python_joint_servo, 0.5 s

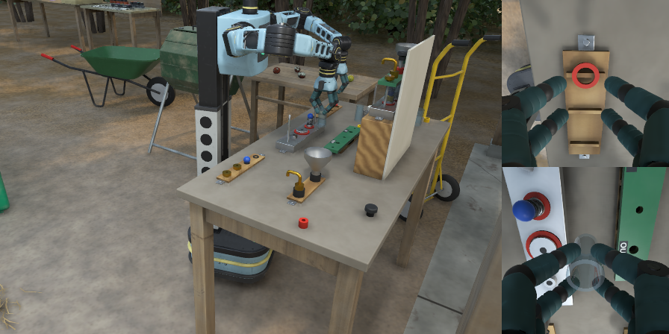R joints 106 49 -112 120 94 -76 87, 404 -161 976, 0 0 -100, 95 -32 0, 8, tips 19 -12 130, 19 13 130, -19 15 130, -19 -14 131. L joints 101 70 -115 115 -92 75 27, 420 297 935, -1 0 -100, 95 -30 0, 35, tips 19 25 131, 19 -25 131, -19 -25 131, -19 24 131. Torso joints 734. Base. Camera 514 -1680 1481, -22 86 -46, 96 26 3
right.servo_j([1.848, 0.858, -1.954, 2.093, 1.640, -1.332, 1.522])
right.gripper.move(0.008)
right.move_thumb(0.019, -0.012, 0.130)
right.move_index(0.019, 0.013, 0.130)
right.move_middle(-0.019, 0.015, 0.130)
right.move_ring(-0.019, -0.014, 0.131)
left.servo_j([1.770, 1.215, -2.006, 2.004, -1.607, 1.315, 0.476])
left.gripper.move(0.035)
left.move_thumb(0.019, 0.025, 0.131)
left.move_index(0.019, -0.025, 0.131)
left.move_middle(-0.019, -0.025, 0.131)
left.move_ring(-0.019, 0.024, 0.131)
torso.move(0.734)
base.move(0.000, 0.000, 0.000)

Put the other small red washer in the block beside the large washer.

right.servo_j([1.848, 0.858, -1.954, 2.094, 1.640, -1.332, 1.523])
right.gripper.move(0.000)
right.move_thumb(0.019, -0.007, 0.128)
right.move_index(0.019, 0.003, 0.126)
right.move_middle(-0.019, 0.005, 0.126)
right.move_ring(-0.019, -0.002, 0.126)
left.servo_j([1.642, 1.161, -2.048, 1.944, -1.698, 1.175, 0.501])
left.gripper.move(0.024)
left.move_thumb(0.019, 0.020, 0.131)
left.move_index(0.019, -0.020, 0.131)
left.move_middle(-0.019, -0.021, 0.131)
left.move_ring(-0.019, 0.019, 0.131)
